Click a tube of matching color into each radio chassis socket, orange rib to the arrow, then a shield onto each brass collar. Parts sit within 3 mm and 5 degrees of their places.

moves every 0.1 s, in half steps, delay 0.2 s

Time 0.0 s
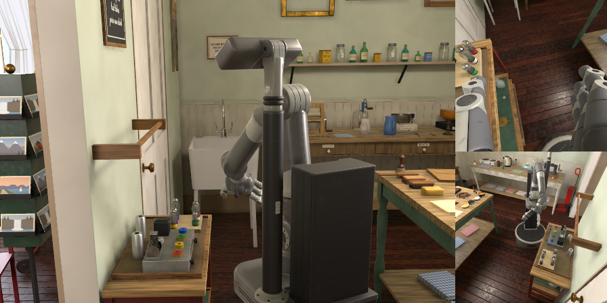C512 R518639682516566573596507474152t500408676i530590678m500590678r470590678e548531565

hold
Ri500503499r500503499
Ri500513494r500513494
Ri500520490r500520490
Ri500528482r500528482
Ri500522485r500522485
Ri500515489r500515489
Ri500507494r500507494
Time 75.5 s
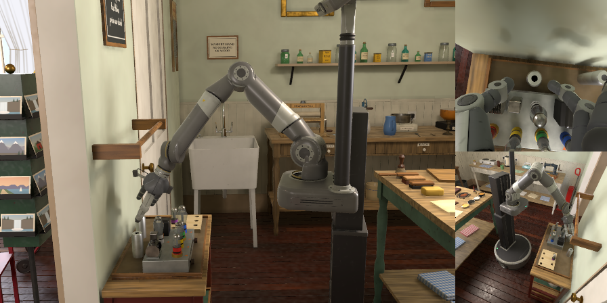C512 R415648656452588495490500599059t500458676i530625657m500540678r470625657e516517682

R491546505502480495500
R498526501501490497500
R502508499
hold
hold
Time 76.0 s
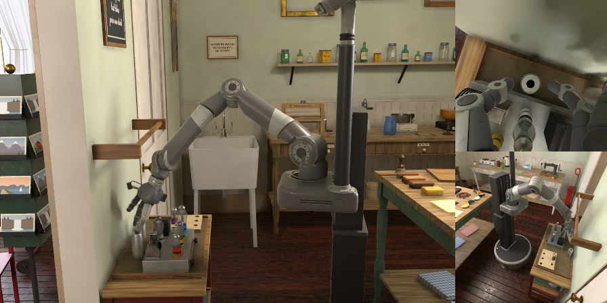C512 R411659658459590487471500596059t500458676i530625657m500540678r470625657e508534700

R500514500
R500530500500498500500
R500536500
R501534502
R503528501
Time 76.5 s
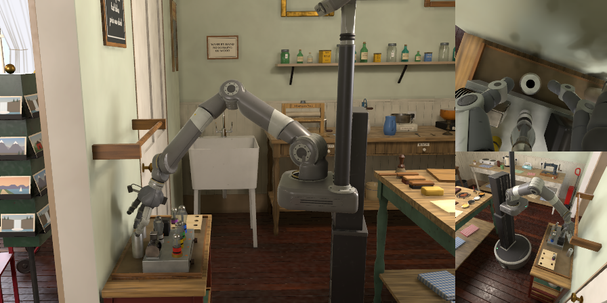C512 R411663658459590487471500596059t500458676i530625657m500540678r470625657e507536700

R502522499
R500514500
R499506498
R500502500
hold
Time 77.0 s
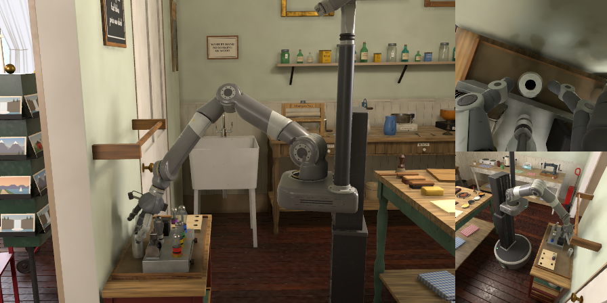C512 R411670658459590487471500596059t500458676i530625657m500540678r470625657e504539699

hold
R500500500
Rt500504500m500496500
Rt500511500m500489500
Rt500503500i500499500m500495499r500499501
Rt500502500i500500499m500498500r500500499
Rt500505500i500501499m500496500
Rt500505500r500501499
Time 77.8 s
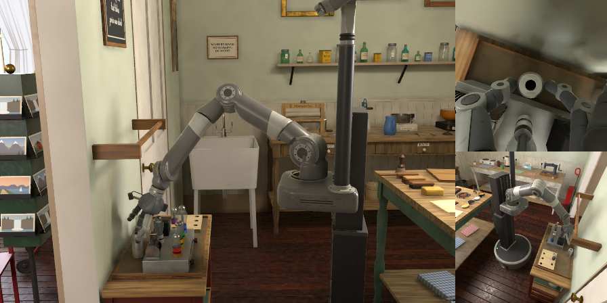C512 R411670658459590487471500596047t500463676i530623658m500533678r470624657e504539699

Rt500505500m500495500
Rt500501499i500499501m500497499
Rt500504499i500495504m500492498r500501499
Rt500507498i500493506m500488496r500495504
Ri500493506r500491507
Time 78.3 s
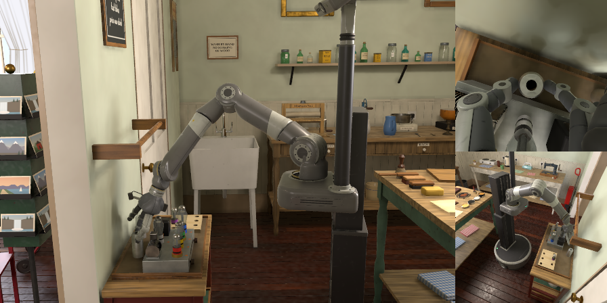C512 R411670658459590487471500596043t500466676i530625657m500532678r470622659e504539699

Rt500509498i500492506m500488497r500491507
R499496498i500492506r500494504
R499478498500504500500i500492506
R502454499499510503500i500492505r500499500
R504428498499520503500t500508498i500492505
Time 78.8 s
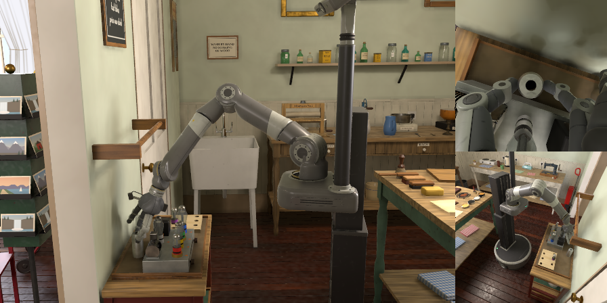C512 R411670658459590487471500596042t500466676i530614665m500531678r470609670e504539699

R508412498501526502500i500492505e536426452
R513406498501530502500i500492505r500505497e544422446
R519404497501532502500e550426448
R526408503501534502500e554432452
R536414504500534500500e557436453
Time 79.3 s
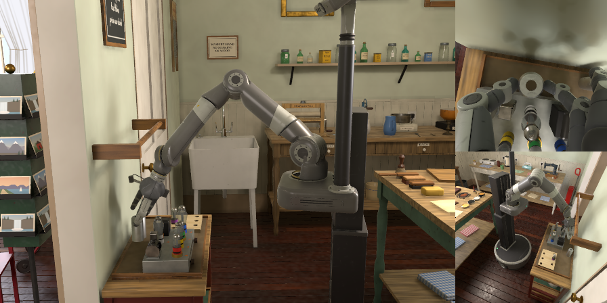C512 R413650658455589495490500599041t500466676i530603673m500531678r470603674e513523689

R547426505500534500500e560440454
R556436508500534500500
R568454515502534499500
R578470521501534497500
R586488524501534497500
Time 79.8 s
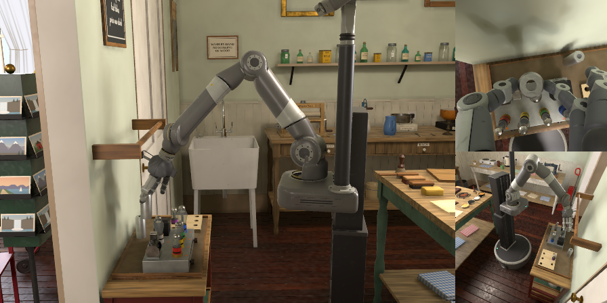C512 R424628659454588510522501598041t500466676i530599675m500531678r470608670e529505676

R590504526500534496500
R583520527498532496500
R573534524498530496500
R549542518500524496500
R526540507501514497500
